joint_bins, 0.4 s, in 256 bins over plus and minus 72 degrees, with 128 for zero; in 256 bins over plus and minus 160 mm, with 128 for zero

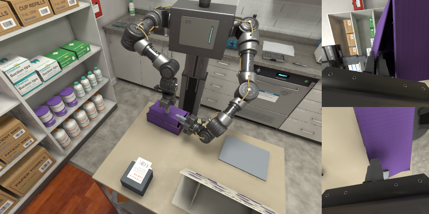R joints 96 4 -116 91 -64 6 96, 506 -52 150, 0 0 -100, -99 15 1, 0. L joints 58 15 -90 48 -46 68 87, 498 10 111, -38 -92 -9, 33 -5 -94, 8. Torso joints 901. Base. Camera 1163 140 895, -65 -23 -72, -34 94 1

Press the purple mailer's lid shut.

126 128 127 128 129 125 128 0 128 128 129 129 128 127 128 1 128 128 128 128
